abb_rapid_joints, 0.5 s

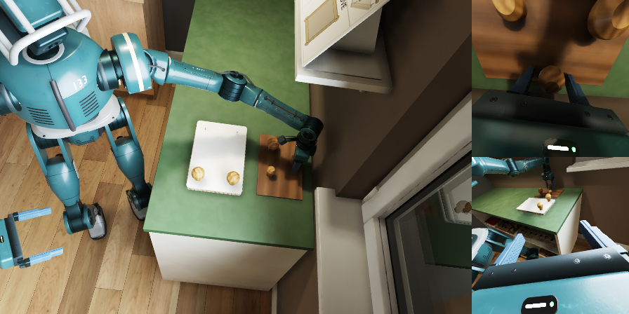R joints 29 34 -12 105 -71 86 -54, 425 -118 237, -7 95 -32, 100 8 2, 110. L joints 38 66 -24 40 65 -86 16, 381 699 35, 1 0 -100, -79 61 -1, 62. Torso joints 372. Base. Camera 862 98 1165, -43 30 -85, 41 91 11
T_ROB_R: MoveAbsJ [29.1,33.9,-11.9,105.0,-71.4,86.0,-54.2], vmax, fine, tool0;
T_ROB_R: g_MoveTo 110.0;
T_ROB_L: MoveAbsJ [38.3,65.6,-23.9,40.2,65.3,-85.5,16.5], vmax, fine, tool0;
T_ROB_L: g_MoveTo 61.7;
Set_torso [372.0];
Set_base [0.0,0.0,0.0];

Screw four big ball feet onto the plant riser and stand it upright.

T_ROB_L: MoveAbsJ [38.2,65.6,-23.9,40.2,65.3,-85.4,16.5], vmax, fine, tool0;
T_ROB_L: g_MoveTo 34.6;
Set_base [0.1,-0.1,0.0];
